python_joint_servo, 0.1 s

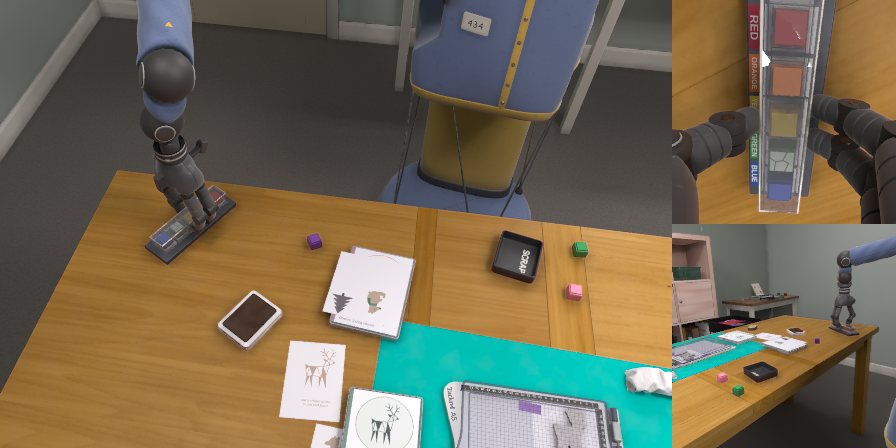R joints 128 56 -136 99 -75 18 57, 737 -527 43, -1 0 -100, 34 94 -1, 34, tips 0 -29 176, 15 28 178, -15 28 178. Torso joints 470. Camera 1414 15 1035, -59 -19 -78, -31 95 1
arm.servo_j([2.238, 0.979, -2.373, 1.728, -1.306, 0.309, 0.992])
arm.gripper.move(0.034)
arm.move_thumb(0.000, -0.029, 0.176)
arm.move_index(0.015, 0.028, 0.178)
arm.move_middle(-0.015, 0.028, 0.178)
torso.move(0.470)

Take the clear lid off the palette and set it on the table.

arm.servo_j([2.243, 0.979, -2.371, 1.728, -1.313, 0.312, 0.991])
arm.gripper.move(0.020)
arm.move_thumb(0.000, -0.012, 0.171)
arm.move_index(0.015, 0.015, 0.174)
arm.move_middle(-0.015, 0.014, 0.174)
